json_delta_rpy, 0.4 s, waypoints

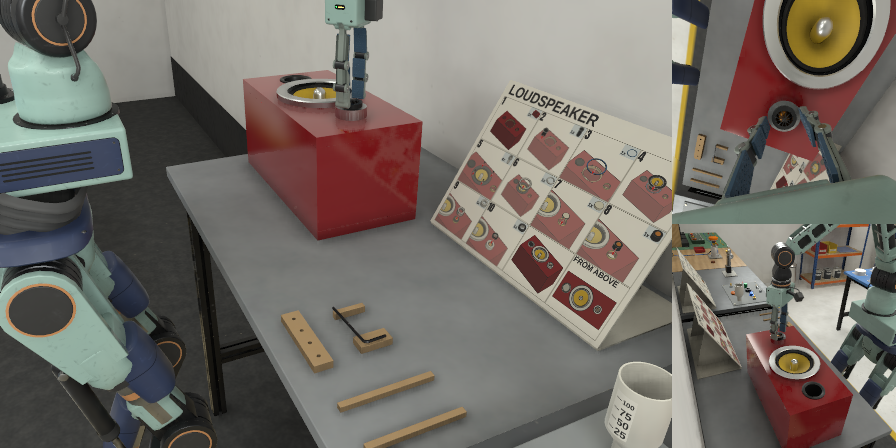R 508 -9 247, 0 0 -100, 79 61 0, 54. Base. Camera 16 -979 549, 38 80 -47, 90 -43 0

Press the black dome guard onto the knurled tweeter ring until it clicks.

{"arm": {"position": {"x": -0.7, "y": -0.6, "z": 51.6}}, "base": {"forward": -0.1, "left": -0.1, "turn_left": 0.0}}
